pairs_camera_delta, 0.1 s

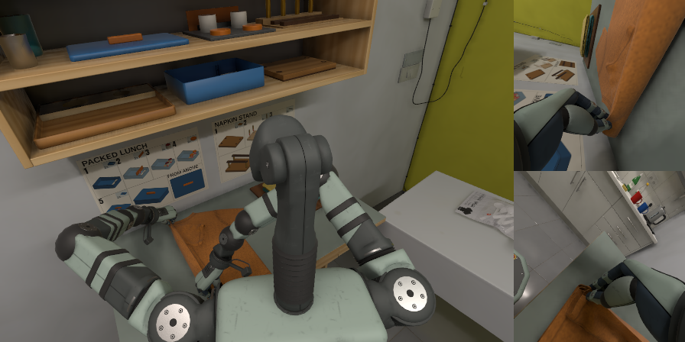R -133 370 828, 8 83 56, -87 33 -37, 0, tips 12 30 106, 17 43 106, 1 42 106, -10 39 103. L -339 202 1104, -11 50 86, -82 45 -36, 0, tips 11 -31 106, 17 -44 106, 4 -43 106, -10 -38 102. Base. Camera 800, -6 -83 -55

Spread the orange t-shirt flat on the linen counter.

R: position x=+13 y=-18 z=-2 rotation rx=-0.6 ry=-0.7 rz=+1.1 grip=-1 thumb thumb_x=+3 thumb_y=+27 thumb_z=-11 index index_x=-2 index_y=-16 index_z=-7 middle middle_x=+3 middle_y=-10 middle_z=-5 ring ring_x=+0 ring_y=+0 ring_z=+0 | L: position x=+13 y=-19 z=-2 rotation rx=-0.6 ry=-0.7 rz=+1.1 thumb thumb_x=+4 thumb_y=-27 thumb_z=-12 index index_x=+0 index_y=+16 index_z=-7 middle middle_x=+0 middle_y=+8 middle_z=-4 ring ring_x=+0 ring_y=+0 ring_z=+0 | base forward=+0 left=+0 turn_left=+0.0
